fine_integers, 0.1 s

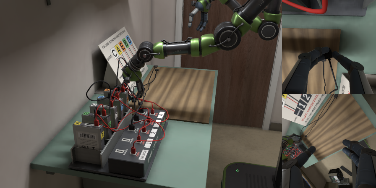R 473 -120 313, 27 27 -92, -52 -77 -38, 70, tips 0 -44 145, 12 43 146, -12 43 146. L 700 291 61, -4 5 -100, 100 -6 -4, 12, tips 0 16 145, 12 -8 146, -12 -17 146. Base. Camera 310 1529 690, 25 -87 -43, -96 -27 -2
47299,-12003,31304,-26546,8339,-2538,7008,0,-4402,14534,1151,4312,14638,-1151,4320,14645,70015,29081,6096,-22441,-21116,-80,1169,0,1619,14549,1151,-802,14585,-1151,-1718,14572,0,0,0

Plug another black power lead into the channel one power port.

47274,-12001,31303,-26533,8338,-2534,6953,0,-4377,14534,1152,4277,14637,-1151,4286,14644,69953,28860,6430,-22408,-21142,-40,0,0,966,14339,1152,-801,14606,-1152,-527,14179,-2,1,2
